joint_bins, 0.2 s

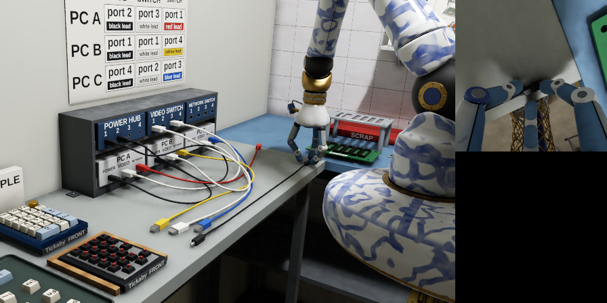R joints 16 36 -25 115 25 33 89, 392 -253 23, 0 -2 -100, -84 -54 1, 27, tips 0 -22 147, 18 11 146, -19 11 146. Torso joints 511. Base. Camera -35 862 383, 50 -82 -29, -84 -54 6

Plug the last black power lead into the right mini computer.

129 130 130 128 129 126 126 50 128 128 128 128 128 128 128 128 128 128 128 128 128
